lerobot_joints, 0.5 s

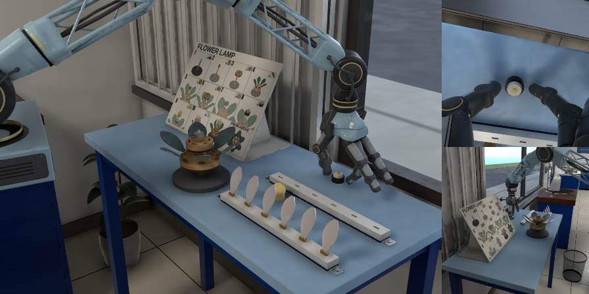R joints -1 60 -23 71 25 55 43, 873 -161 26, -1 1 -100, 35 -93 -1, 46, tips 0 -36 176, 30 124 157, 0 33 178, -30 125 156. Torso joints 503. Base. Camera 133 -1178 640, 34 85 -40, 92 -38 -3
{"j1.pos": -1.3, "j2.pos": 59.6, "j3.pos": -23.0, "j4.pos": 71.0, "j5.pos": 24.7, "j6.pos": 54.9, "j7.pos": 43.3, "grip.pos": 30, "thumb_x.pos": 0.0, "thumb_y.pos": -36.0, "thumb_z.pos": 175.6, "index_x.pos": 30.3, "index_y.pos": 124.4, "index_z.pos": 157.3, "middle_x.pos": 0.0, "middle_y.pos": 33.2, "middle_z.pos": 177.6, "ring_x.pos": -30.3, "ring_y.pos": 125.5, "ring_z.pos": 156.1, "t1.pos": 503.1, "forward.pos": 0.0, "left.pos": 0.0, "turn_left.pos": 0.0}

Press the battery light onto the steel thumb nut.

{"j1.pos": -1.3, "j2.pos": 59.8, "j3.pos": -22.9, "j4.pos": 71.0, "j5.pos": 24.9, "j6.pos": 54.4, "j7.pos": 43.3, "grip.pos": 27, "thumb_x.pos": 0.0, "thumb_y.pos": -31.9, "thumb_z.pos": 175.6, "index_x.pos": 30.3, "index_y.pos": 125.5, "index_z.pos": 156.9, "middle_x.pos": 0.0, "middle_y.pos": 29.5, "middle_z.pos": 177.8, "ring_x.pos": -30.3, "ring_y.pos": 123.9, "ring_z.pos": 157.2, "t1.pos": 503.2, "forward.pos": 0.1, "left.pos": 0.0, "turn_left.pos": 0.0}
